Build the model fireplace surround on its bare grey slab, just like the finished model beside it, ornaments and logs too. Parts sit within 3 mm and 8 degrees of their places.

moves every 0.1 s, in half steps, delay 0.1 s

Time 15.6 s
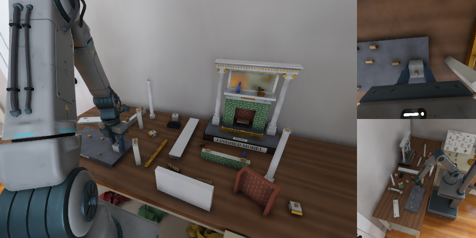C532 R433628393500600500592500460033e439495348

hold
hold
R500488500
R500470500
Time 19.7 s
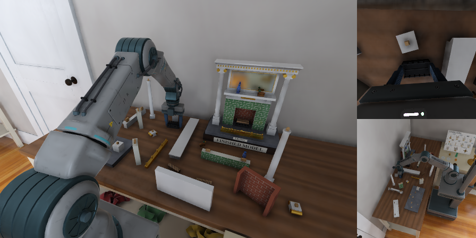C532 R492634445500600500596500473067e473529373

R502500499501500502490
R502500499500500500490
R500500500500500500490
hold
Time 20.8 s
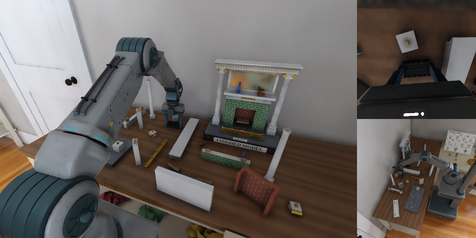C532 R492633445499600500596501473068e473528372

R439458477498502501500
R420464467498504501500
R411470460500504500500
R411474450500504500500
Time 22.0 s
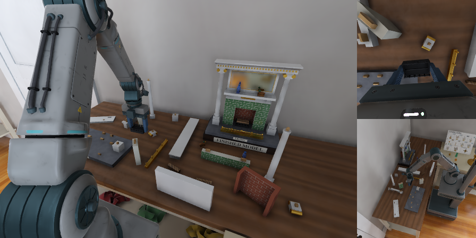C532 R449620416500600500594500466068e449500354

R394504510500504500500
R393506498501506502500
R395508486
R402508477501504502500
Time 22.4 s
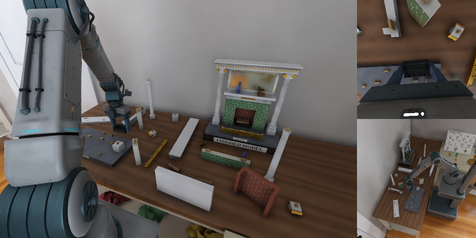C532 R428621418500600499593500463068e438502355

R412508475500504500500
R433506477
R454504482
R477502490
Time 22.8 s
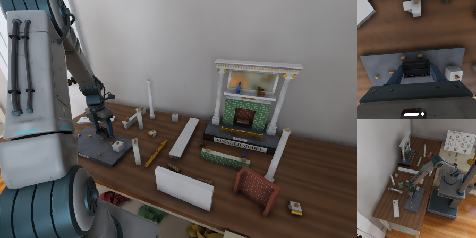C532 R409623413500600500592500461068e428502353

hold
R500500500
hold
hold
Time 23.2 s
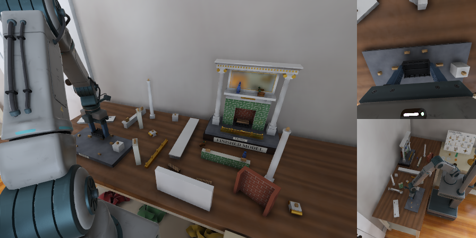C532 R406623412500600500592500461068e426502353

hold
R501506497
R501514497500502500500
R501516497
R500512500
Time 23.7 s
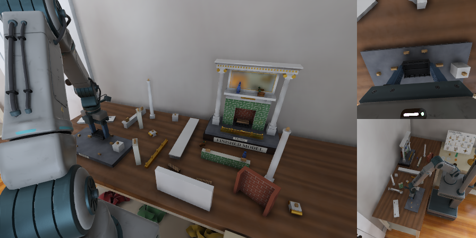C532 R407625411500600500592500460068e426503354

R500510500
R500510500
R500510500
R500510500
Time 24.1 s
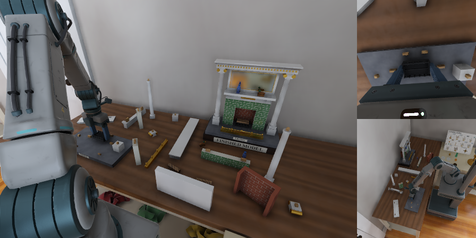C532 R407627411500600500592500460068e426504355

R500510500
R500510500
R500506500
hold
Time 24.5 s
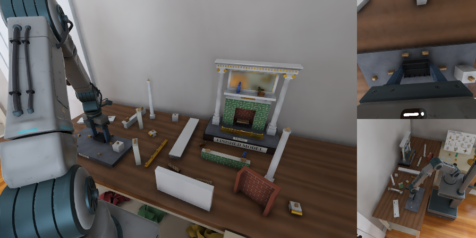C532 R407630411500600500592500460068e425505356

hold
R500502500500500500510
R500502500500500500508
hold
hold
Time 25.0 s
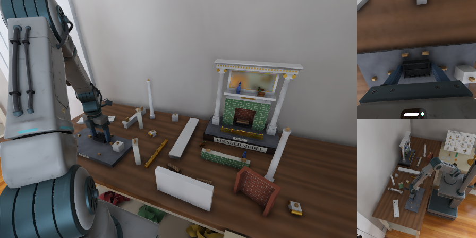C532 R406630411500600499592500460076e425506356

R502490499
R500472500
R504452499
R510442498
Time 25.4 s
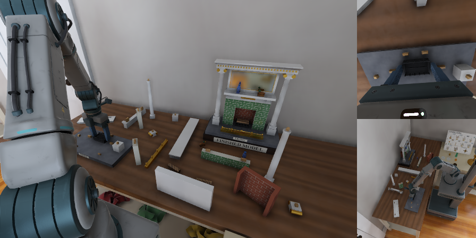C532 R407626411500600500592500460076e426504355

R529450497500502500500
R556470495500506500500
R582488491498508501500
R601500488498508501500
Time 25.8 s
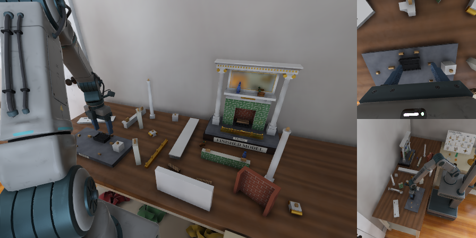C532 R414618410500600500591500458076e430498350

R606506485500508500500
R608508485500508500500
R607506481500508500500
R606506475500508500500
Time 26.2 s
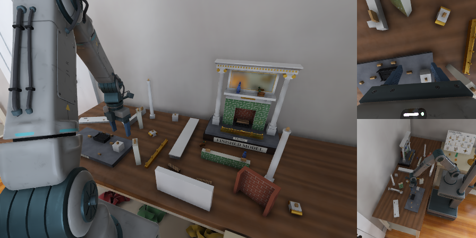C532 R436619408499600499588500453076e440496349

R603506467500508500497
R599508458499508498500
R595508451499508498500
R589508443500508500500
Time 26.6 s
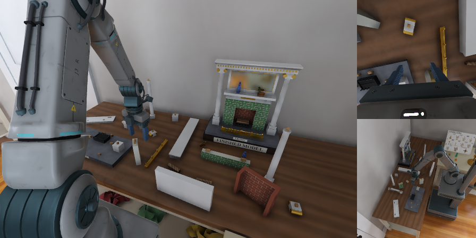C532 R457621401500600499585500448073e450494347

R585508433500508500500
R580508425500508500500
R574508421500508500500
R571508420500508500500
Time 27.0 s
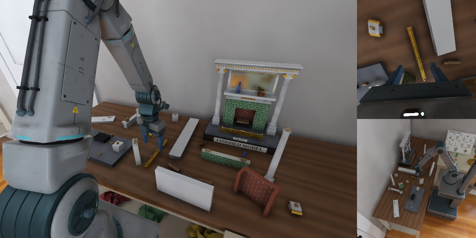C532 R474622387499600500582500443073e459491341

R571510424499508498500
R569514429499508498500
R559516444
R547516462500504500500
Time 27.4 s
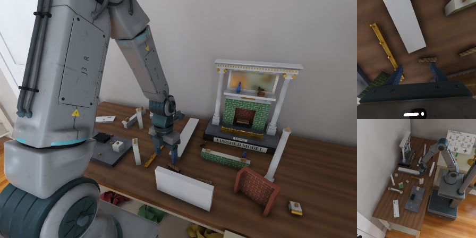C532 R489625372500600500579500438073e467489336

R529512480
R511506491
R504502499
hold
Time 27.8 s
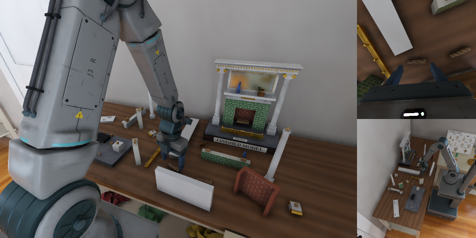C532 R494627368500600500578500438073e472489335

hold
R500514500
R500528500
R502534499
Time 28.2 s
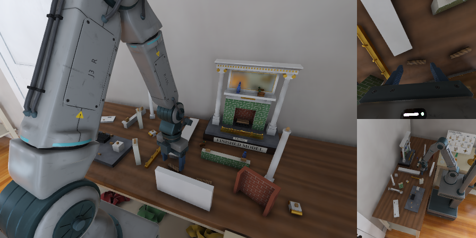C532 R494629368500600500578500438073e473490336

R502528499
R499516498502500499500
hold
hold
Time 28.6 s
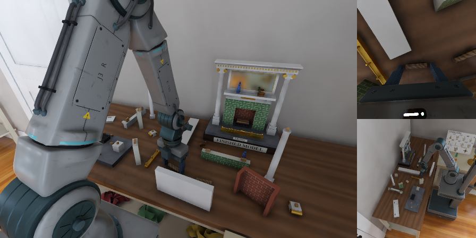C532 R494634368500600500578500438073e475493340

R500498500500500500460
R500500500500500500460
R500500500500500500460
R500500500500500500490
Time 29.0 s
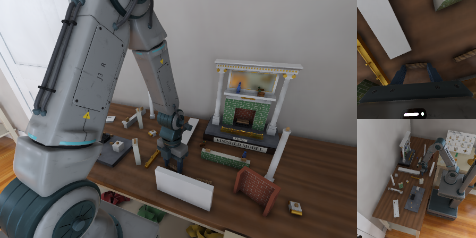C532 R494633368500600501578500438055e475493340

R500500500500500500490
R500500500500500500490
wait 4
R500480500
R500460500498498501500
R498440501498496501500
R494432507500494500500
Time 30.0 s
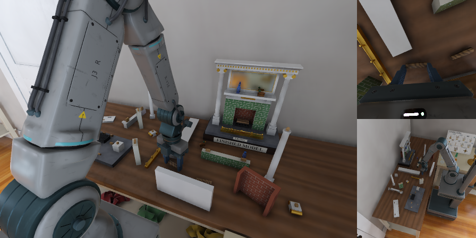C532 R494628368500600500579500438055e474491337

R479442528500494500500
R461460548500494500500
R443480568500494500500
R434490578500494500500
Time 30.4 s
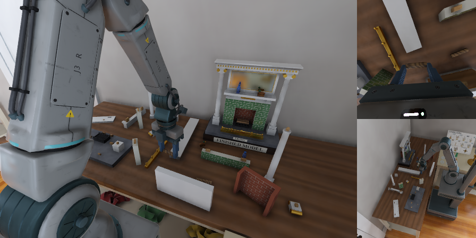C532 R489618375500600500581500442055e467486331

R430496582500492500500
R430500582500492500500
R426500579500492500500
R422500574500492500500
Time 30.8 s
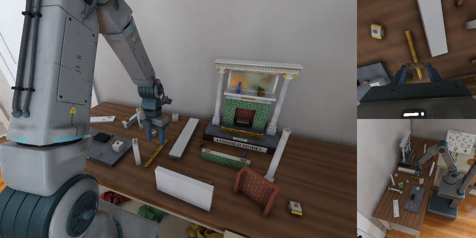C532 R474617391500600500584499446055e460488338

R414500565501492502500
R406500551503492501500
R399500528502492499500
R394500510500492500500
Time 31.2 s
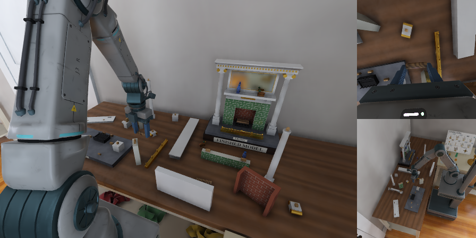C532 R456617403500600500587500451055e452492344

R395504506500492500500
R395506512500492500500
R395508523500492500500
R399508532501492502500
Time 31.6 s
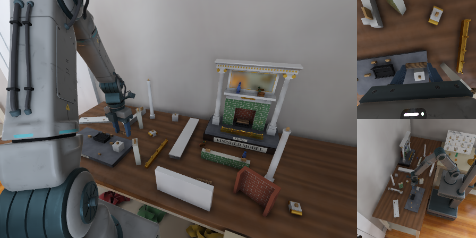C532 R434618405501600500590499456055e442493346

R408508539501494502500
R419508539501494502500
R436508534
R454506525
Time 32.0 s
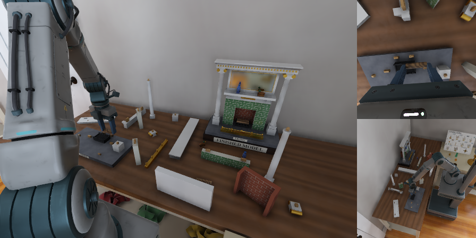C532 R415619412500600500592500460055e433499351

R477502513
hold
hold
hold
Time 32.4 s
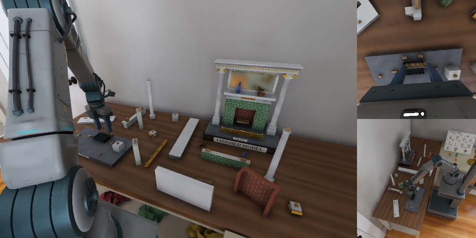C532 R411620415500600500592500460055e430501353

R486502493
R475508486501498497500
R477514486
R488516492
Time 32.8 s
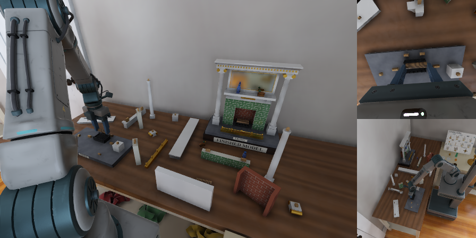C532 R408621413501600500592500461055e429501353

R497516497
R499514498
R499512498
R500512500
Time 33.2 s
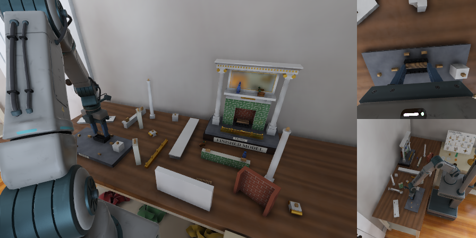C532 R407624412501600501592499461055e427503354

R500510500
R500510500
hold
hold
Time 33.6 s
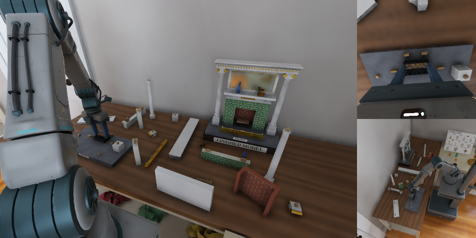C532 R407626412500600501592500461055e427504354

R500504500498500501510
R500504500500500500509
hold
hold
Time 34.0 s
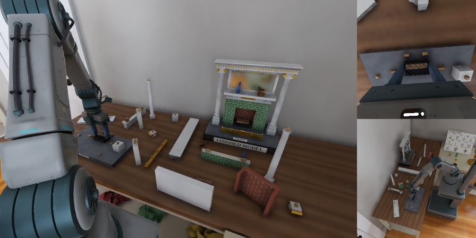C532 R407626412500600501592500461064e427504355

R502496499
R504480499
R510462498
R536460492
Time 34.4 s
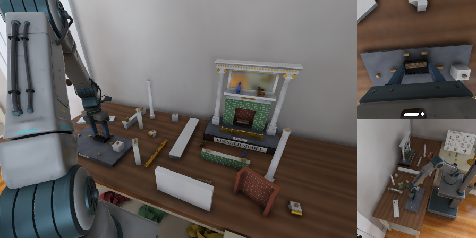C532 R407624412500600501592500461064e427503354

R566472487
R594486482
R608496478498500501500
R613504476
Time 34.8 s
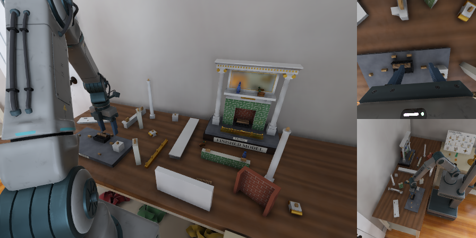C532 R422619409500600501592500461064e434497350

R614506473496500501500
R614504472493498503500
R612504468487498505503
R610504462483496507500
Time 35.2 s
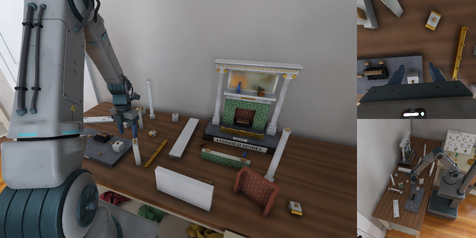C532 R445620404498600497592500462064e447495348

R608506457483496505504
R605504451483496505500
R604504447483496507503
R602504442481496507500
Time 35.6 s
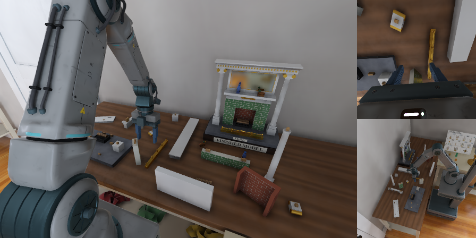C532 R467621395494599485593500464072e460495348

R601504434481496506500
R594504428483496505500
R590502423483496505500
R588502419483496505500
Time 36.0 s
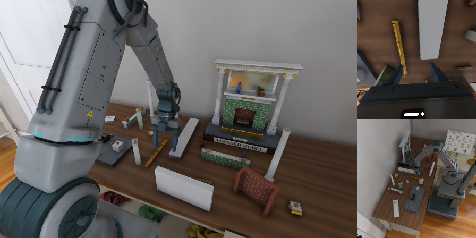C532 R487622382490596473594500467072e471497347

R586504418483494505500
R583504417483494505500
R583504417481496506500
R583508421483496505500
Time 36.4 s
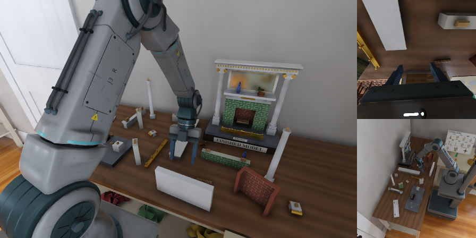C532 R505622365488591461596500471072e480498345

R577512430484496504500
R563514447488498503500
R545514467
R524508484
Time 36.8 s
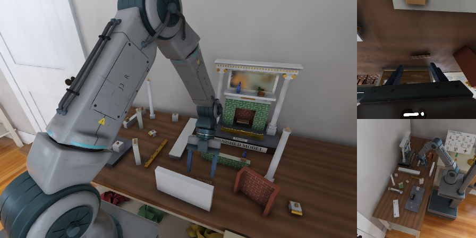C532 R519625352486587452596500472072e489503344

hold
hold
hold
R499516503
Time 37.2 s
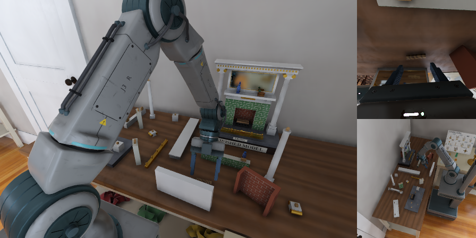C532 R521625351486587452596500472072e491504344

R497530503
R497536503
R499528503
R500516500
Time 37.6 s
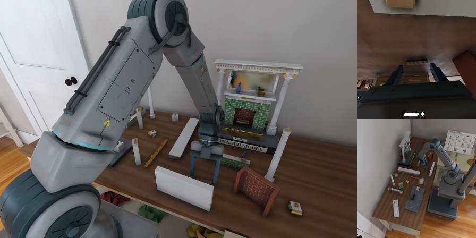C532 R521631352486587452596500472072e492507347

hold
hold
R499500498500500500460
R499500498500500500460
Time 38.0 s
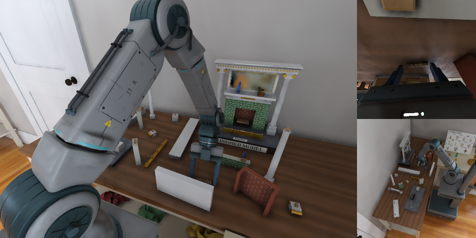C532 R521632352486587452596500472071e493508348

R500500500500500500460
R500500500500500500490
R500500500500500500490
R500500500500500500490
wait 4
R496480501
R489460504498500501500
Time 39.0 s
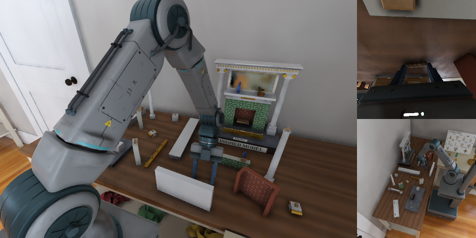C532 R521632351486587452596500472055e493508348

R467444515
R443440525498502501500
R425436534500504500500
R416438538
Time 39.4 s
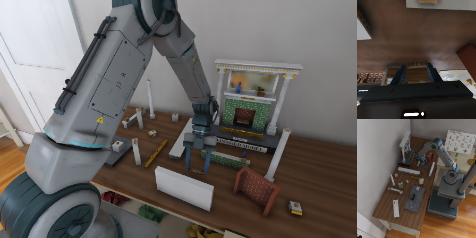C532 R513621355486586452596500472055e486501344

R415440541
R415444545498504501500
R415448551
R418456559501504502500
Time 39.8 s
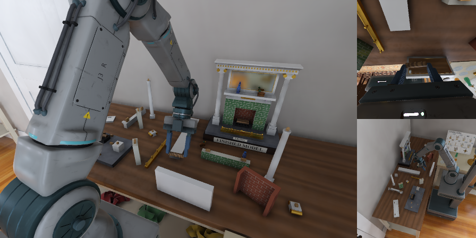C532 R495609364485586452595499470055e475494341

R423466570501504502500
R426476579
R428488585500504500500
R425496582
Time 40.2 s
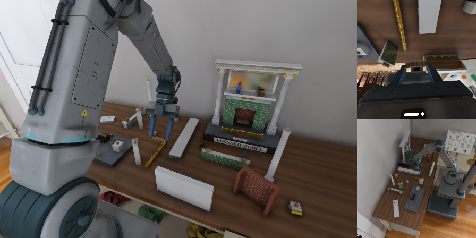C532 R479602378484586452595500468055e468493343

R416498564
R404500545500502500500
R393502519500504500500
R389506504501504502500
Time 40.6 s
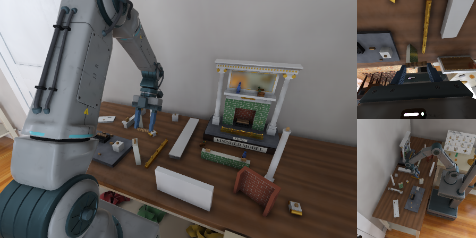C532 R461602390483586452594499466055e462497349

R390512501501504502500
R393520508
R395530518500504500500
R398536524
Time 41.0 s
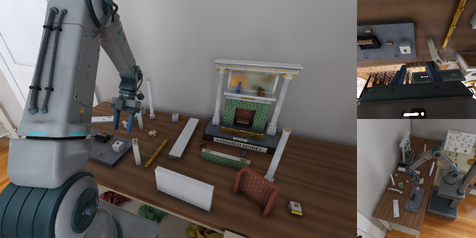C532 R439605391482586452593500464055e454497351

R400538530502504499500
R402540535
R409540537
R419538535501502502500
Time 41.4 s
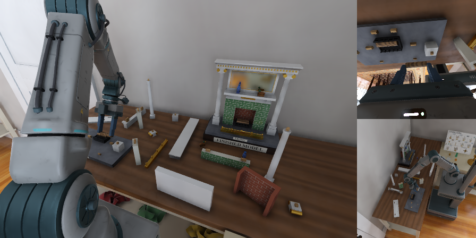C532 R418613397481586453592499462055e446504358

R436530528
R454520521
R476510510
hold
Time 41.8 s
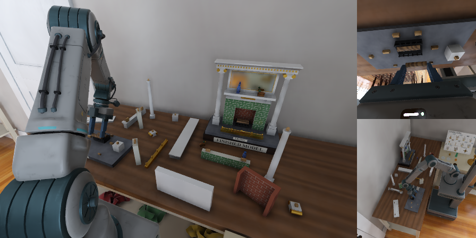C532 R406618402480586453592500461055e440512365

hold
hold
R500504517502502499500
R498508533
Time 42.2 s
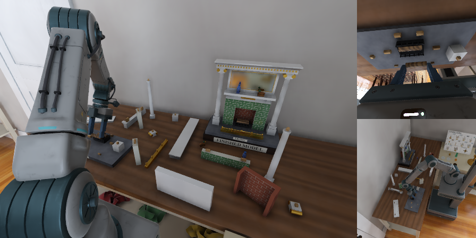C532 R406618403480586454592500461055e439512365

R498514533
R499518518
R500516506
R501514502
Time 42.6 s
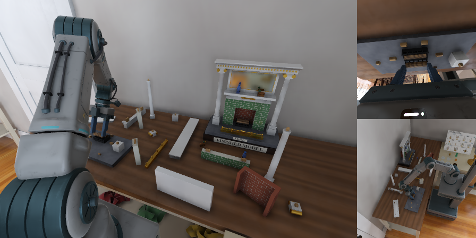C532 R405621408480587454592500460055e439516368

R500512500
R500512500
R500510500
R500510500
